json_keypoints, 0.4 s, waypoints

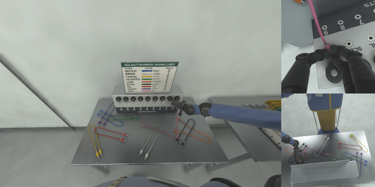R 740 -368 1044, 77 -3 -63, 24 94 25, 0, tips 0 -9 175, 15 14 176, -15 -2 173. Base. Camera 134 -9 1749, 73 -1 -68, -1 -100 0
{"arm": {"points": [647.1, -365.1, 1120.2, 737.5, -377.8, 1041.6, 742.2, -359.0, 1046.5], "thumb": [0.0, -9.1, 174.7], "index": [15.2, 14.0, 176.4], "middle": [-15.2, -2.1, 173.3]}, "base": [0.0, 0.0, 0.000]}

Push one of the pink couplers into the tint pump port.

{"arm": {"points": [645.3, -365.0, 1119.8, 735.7, -378.1, 1041.4, 740.5, -359.3, 1046.3], "thumb": [0.0, -10.5, 172.1], "index": [15.2, 13.0, 175.0], "middle": [-15.2, 9.2, 175.0]}}
